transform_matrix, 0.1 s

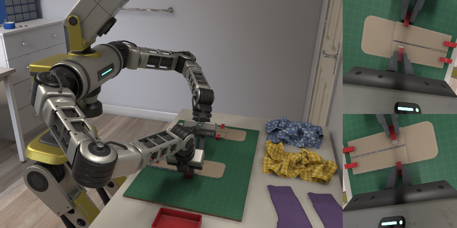R 404 -44 28, 2 51 -86, 100 -3 0, 12. L 408 64 34, -2 -43 -90, -100 4 0, 12. Base. Camera 595 -961 638, -24 89 -39, 96 27 0
right matrix: 0.026 0.999 0.020 0.404 0.859 -0.032 0.510 -0.044 0.511 0.004 -0.860 0.028; gripper: 0.012
left matrix: -0.039 -0.999 -0.016 0.408 -0.902 0.042 -0.429 0.064 0.429 -0.002 -0.903 0.034; gripper: 0.012
base: 0.000 0.000 0.000

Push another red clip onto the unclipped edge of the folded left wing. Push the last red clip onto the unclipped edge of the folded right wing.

right matrix: 0.026 0.999 0.020 0.404 0.858 -0.032 0.512 -0.034 0.512 0.004 -0.859 0.027; gripper: 0.000
left matrix: -0.035 -0.999 -0.015 0.408 -0.907 0.039 -0.419 0.064 0.419 -0.001 -0.908 0.028; gripper: 0.000
